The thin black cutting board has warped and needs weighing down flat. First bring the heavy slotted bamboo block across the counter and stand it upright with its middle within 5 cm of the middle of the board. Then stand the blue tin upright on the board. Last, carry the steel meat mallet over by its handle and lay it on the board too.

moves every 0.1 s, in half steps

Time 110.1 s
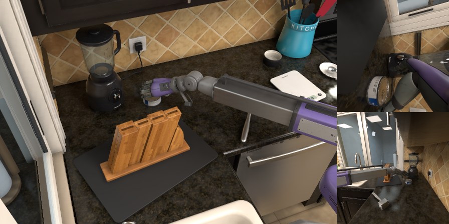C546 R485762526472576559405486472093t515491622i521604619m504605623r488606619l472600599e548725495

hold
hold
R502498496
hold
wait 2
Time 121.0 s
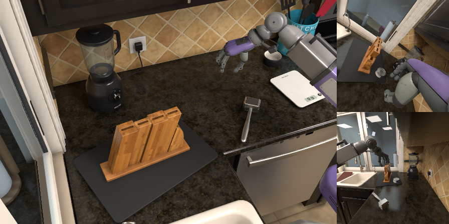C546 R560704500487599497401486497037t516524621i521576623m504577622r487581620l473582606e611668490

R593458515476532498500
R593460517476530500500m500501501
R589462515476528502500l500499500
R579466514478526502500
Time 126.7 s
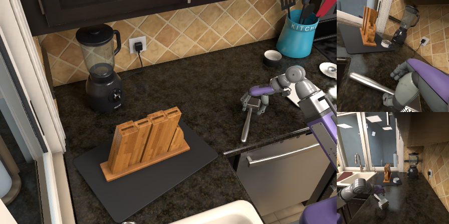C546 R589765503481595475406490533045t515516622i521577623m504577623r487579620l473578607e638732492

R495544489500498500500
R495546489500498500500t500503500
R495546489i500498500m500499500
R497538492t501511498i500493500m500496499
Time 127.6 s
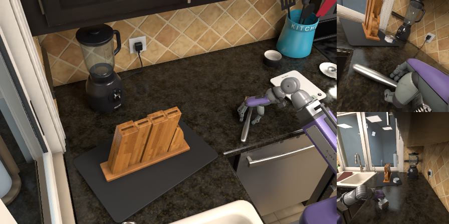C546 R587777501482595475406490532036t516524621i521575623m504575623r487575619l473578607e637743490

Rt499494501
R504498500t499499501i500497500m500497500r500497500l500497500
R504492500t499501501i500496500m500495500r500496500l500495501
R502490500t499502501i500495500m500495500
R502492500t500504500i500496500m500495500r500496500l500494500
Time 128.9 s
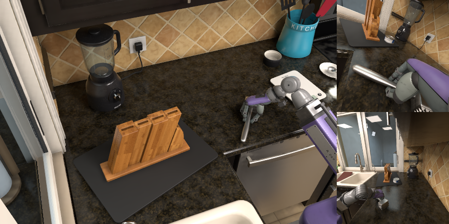C546 R587775501482595475406490532014t515531623i521562623m504560623r487561620l473562608e637742490

Rt501514495i500494499m500497498r500494500l500496500
Rt503527487i499486496m500494496
Rt505534482i499480494m500490495l500499500
Rt504529485i499482494m500491496l500499500
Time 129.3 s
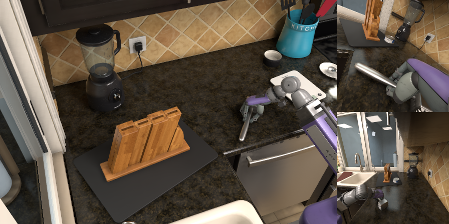C546 R587775501482595475406490532011t516535621i520562623m504559622r487557620l472560608e637742490

Rt502522490i500484495m501493497r500497500
Ri500485496m501494498r500498500l500499500
Rl500498500
R502494500t502524490r501497499l500497500
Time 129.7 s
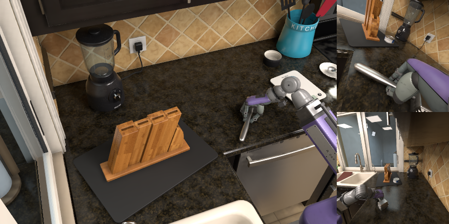C546 R587775501481595475406490532011t515534621i521562623m504558622r487556620l472559608e637742490

R502478500
R502460498
R502446498
R502442500
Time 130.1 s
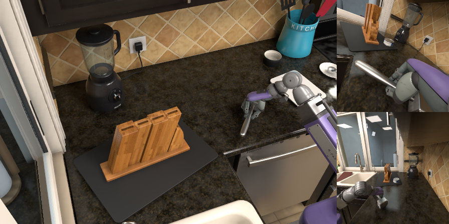C546 R587768501482595475406490532011t516533622i521561622m504558623r488556620l472557608e637737490

R502448500t502526488
R502460500t502529486i500483495m500493497
R502478500t503532483i500482494m500492496l501499500
Rt503534482i499481493r500497498
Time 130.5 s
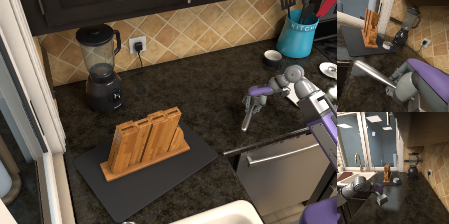C546 R587761501482595475406490532011t516534622i522561623m503558622r488556620l473558608e636731491

Rm501492496
Rt503532483i498480493r500496498
hold
R497498490502504500500t502531484i501478493m501491496
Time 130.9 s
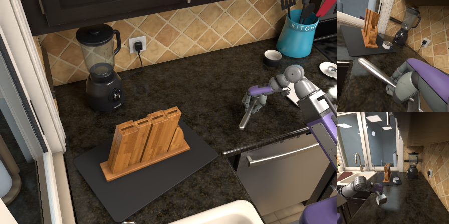C546 R587761501481595475406490532008t517536621i518562622m504558622r487555619l473557607e636731491

R485500470502510500500
R466502453500518500500t501529485i501477492m500491496r501496499l500499500
R449504443500522500500i498481493m500493497r501493497
R443504444500522500500
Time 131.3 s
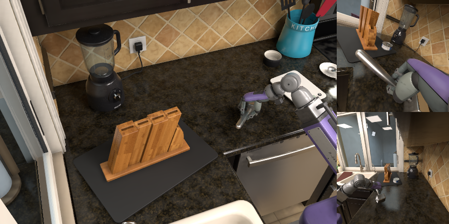C546 R579763492479595477410490543004t516537621i520558622m504555621r487555619l473556607e632732481

R446504451502520500500
R451504449502518500500
R446504435500520500500i503481493m501496498r501497499l500499500
R435504419500522500500
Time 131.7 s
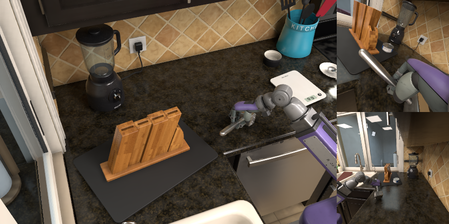C546 R567764480476595481417491556003t515537621i517558622m504554621r488554619l473555607e623733467

R424506412500522500500
R418506416502518500500
R411502421502516502500
R411496425500512502500
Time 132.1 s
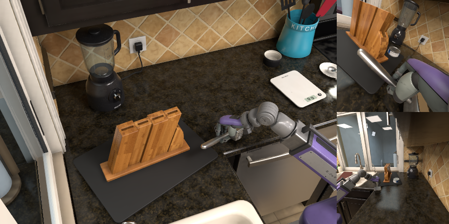C546 R550766464473595485425490566003t515537621i518558622m505554621r488555619l473555607e609734450

R409492423500512500500
R409488425500510500500
R407484427500510500500
R404482431500508502500
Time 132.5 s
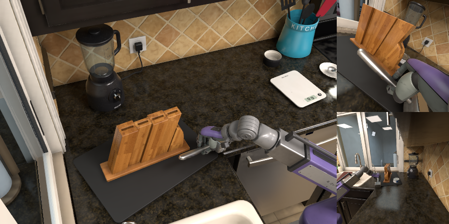C546 R530764448473595486430490571003t515537621i518558622m505554621r488555619l473555607e590732436

R404482435500508502500
R402480436500506500500
R399482438500506500500
R401482440500506500500
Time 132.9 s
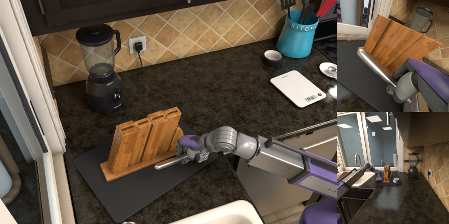C546 R510761436472595488434490574003t515537621i518558622m505554621r488555619l473555607e570728424

R399480438500508502500
R401480440500508502500t501529485i502483494m500497499r500495498l500498500
R403482440500506500500
R411486447500506500500
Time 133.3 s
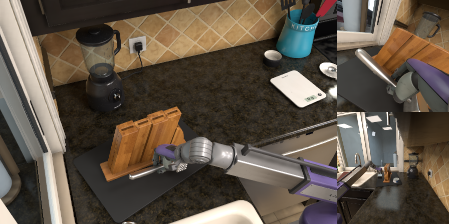C546 R489758423472595489438490578003t515537621i522557622m505554622r487555619l473555607e550724412

R426496455i498485495l499499500
R449516469500504502500
R470540481
R487554491
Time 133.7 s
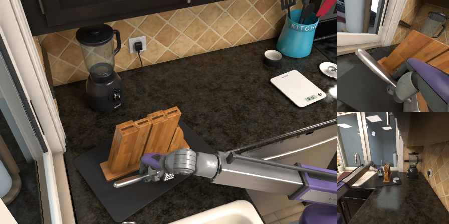C546 R479763417471595490440490579003t515537621i520557622m505554622r487555619l472555607e538726405

R496556498
R502548500
R502536502i500484494m500499499l501499500
R502520500
